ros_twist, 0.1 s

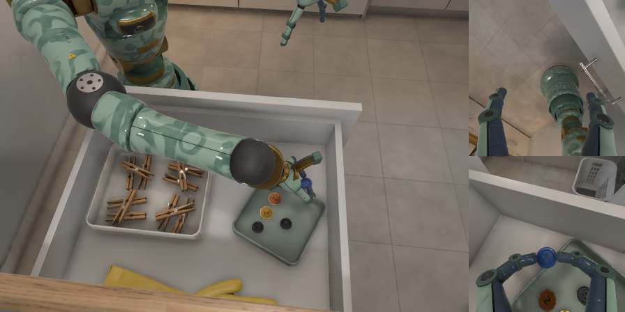R 607 26 48, 25 59 -77, 92 -39 0, 17, tips 0 -15 84, 0 13 85. L 409 182 172, 0 0 -100, 0 -100 0, 83, tips 0 50 96, 0 -49 97. Camera 730 -233 591, -40 30 -87, 63 78 -1

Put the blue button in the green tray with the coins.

right_twist: {linear: {x: 0.062, y: -0.081, z: -0.026}, angular: {x: 0.00, y: 0.02, z: -0.94}}
right_gripper: {position: 0.002}
right_thumb: {thumb_x: 0.000, thumb_y: 0.000, thumb_z: 0.000}
right_index: {index_x: 0.000, index_y: 0.000, index_z: 0.000}
left_twist: {linear: {x: 0.000, y: 0.000, z: 0.000}, angular: {x: 0.00, y: 0.00, z: 0.00}}
left_gripper: {position: 0.083}
left_thumb: {thumb_x: 0.000, thumb_y: 0.000, thumb_z: 0.000}
left_index: {index_x: 0.000, index_y: 0.000, index_z: 0.000}
